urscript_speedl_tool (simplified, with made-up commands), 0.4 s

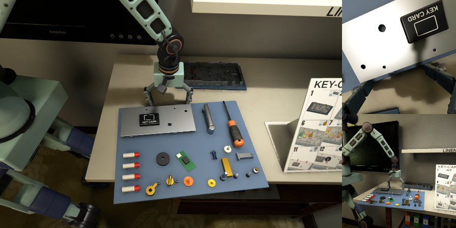R 9 604 491, 2 100 1, -100 2 0, 130. Base. Camera 613, 2 81 59, 100 -3 0

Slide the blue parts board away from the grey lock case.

speedl(in_tool([-0.011, 0.000, -0.095, 0.00, 0.00, 0.00]), a=5)
rq_move(15)
set_base([0.000, 0.000, 0.000])
